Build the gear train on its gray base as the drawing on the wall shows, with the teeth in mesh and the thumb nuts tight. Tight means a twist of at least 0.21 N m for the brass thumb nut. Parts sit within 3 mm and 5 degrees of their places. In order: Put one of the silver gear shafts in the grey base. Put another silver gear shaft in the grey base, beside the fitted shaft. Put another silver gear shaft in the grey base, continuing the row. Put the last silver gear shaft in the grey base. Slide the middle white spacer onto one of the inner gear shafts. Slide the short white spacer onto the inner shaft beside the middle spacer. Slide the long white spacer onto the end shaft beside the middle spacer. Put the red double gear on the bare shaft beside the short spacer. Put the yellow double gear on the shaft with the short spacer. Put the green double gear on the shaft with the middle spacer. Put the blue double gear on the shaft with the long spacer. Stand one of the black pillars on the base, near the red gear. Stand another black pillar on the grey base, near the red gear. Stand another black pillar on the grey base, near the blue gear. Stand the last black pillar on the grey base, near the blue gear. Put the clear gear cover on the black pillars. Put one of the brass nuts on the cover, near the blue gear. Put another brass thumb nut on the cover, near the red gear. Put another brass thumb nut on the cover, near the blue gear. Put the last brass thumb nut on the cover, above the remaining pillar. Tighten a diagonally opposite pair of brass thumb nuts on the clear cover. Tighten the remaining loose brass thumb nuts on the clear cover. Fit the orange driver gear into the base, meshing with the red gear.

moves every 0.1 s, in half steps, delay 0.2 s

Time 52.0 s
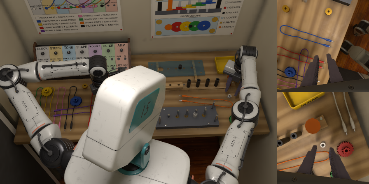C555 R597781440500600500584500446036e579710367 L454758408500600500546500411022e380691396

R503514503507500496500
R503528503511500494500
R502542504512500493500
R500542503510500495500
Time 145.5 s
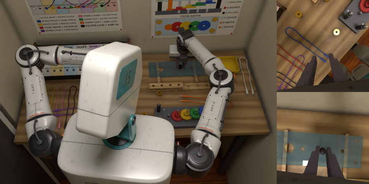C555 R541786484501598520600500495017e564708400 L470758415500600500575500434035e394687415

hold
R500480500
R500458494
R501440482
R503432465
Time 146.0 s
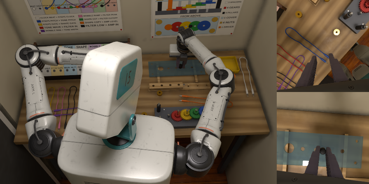C555 R541782484501598520600499495017e565705400 L470758415500600500575500434035e394687415

R505436445
R506448426
R508458412
R511466401e567470440
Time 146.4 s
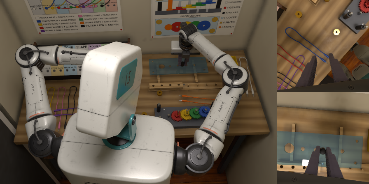C555 R542768472502598521600499495017e577696392 L470758415500600500575500434035e394687415

R509476394e563474436
R508484392e559484434
R508488392e553492435
R511490392e549498433
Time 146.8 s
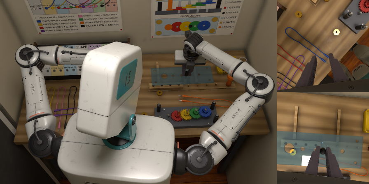C555 R544763449502598521600499495017e591691378 L470758415500600500575500434035e394687415

R511490392e544500432
R509490394
R508496401
R507504413
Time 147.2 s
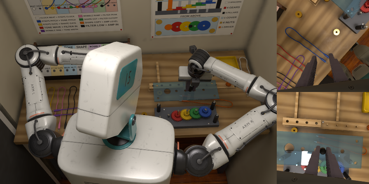C555 R546760425502598521600500495017e602691362 L470758415500600500575500434035e394687415

R505514442
R502518472
R500514489
R500504497
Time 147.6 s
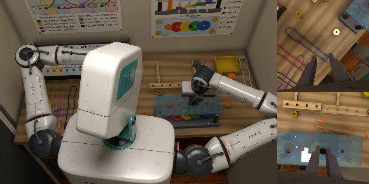C555 R547763412501598521600500495017e606695353 L470758415500600500575500434035e394687415

hold
hold
R500510500
R500520500
R499522499
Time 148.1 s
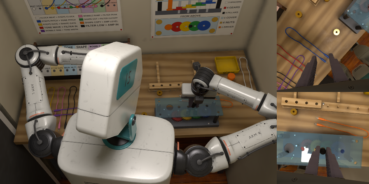C555 R547764412501598520600500495017e606696353 L470758415500600500575500434035e394687415

R500520500
R500522500
R500520500
R499512499
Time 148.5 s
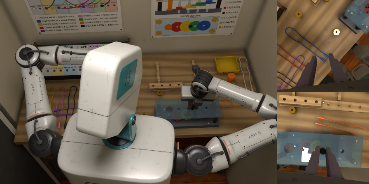C555 R547769412501598520600500495017e607697354 L470758415500600500575500434035e394687415

hold
hold
hold
R500500500500500500513
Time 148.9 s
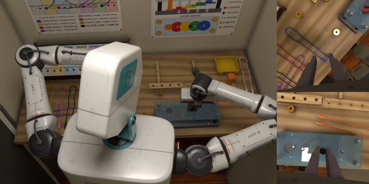C555 R547771412501598520600500495017e607698354 L470758415500600500575500434035e394687415

hold
hold
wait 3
R500490500
R500470500
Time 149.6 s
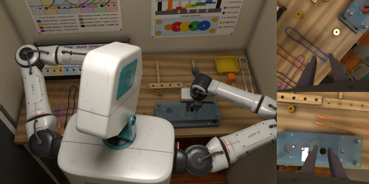C555 R547771412501598520600500495030e607698354 L470758415500600500575500434035e394687415

R496460507e493478504
R484464518497500500500
R466484534494500500515
R445510556492500500500
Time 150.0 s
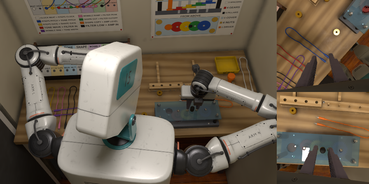C555 R546765413501598520600500495030e605694356 L470758415500600500575500434035e394687415

R433526569489500500500
R430532572487500502500
R429534570487500502500e421502593
R429534570489500500500e414508586
